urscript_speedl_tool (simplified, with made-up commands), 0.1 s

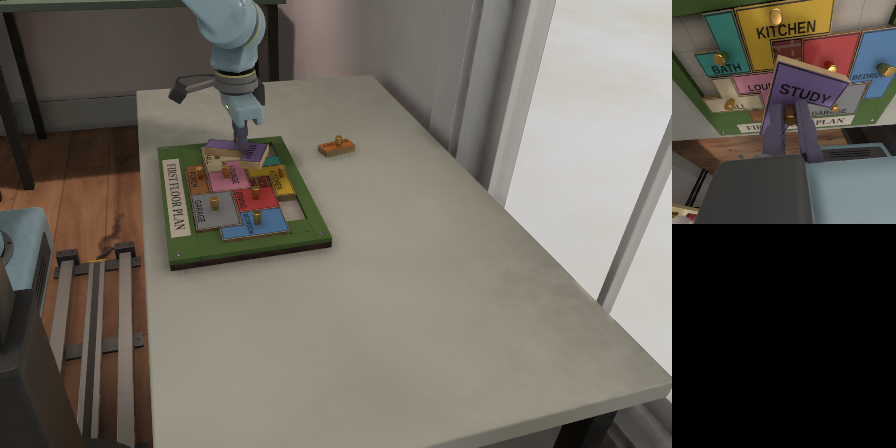R -145 428 870, 1 100 -1, 39 -1 -92, 12. Base. Camera 537, 2 57 82, 100 -4 0

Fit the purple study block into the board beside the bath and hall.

speedl(in_tool([0.098, -0.195, 0.000, -0.01, -0.01, -0.54]), a=5)
rq_move(255)
set_base([0.000, 0.000, 0.00])
